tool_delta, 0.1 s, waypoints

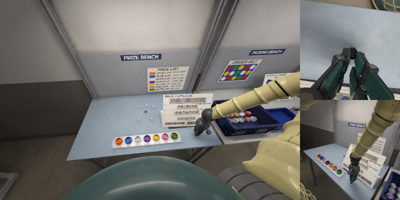R 386 771 389, 0 100 -1, -100 0 8, 11. Base. Camera 826, 0 72 70, 100 0 0

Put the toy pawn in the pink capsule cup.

R502530470500499500498 B500500500
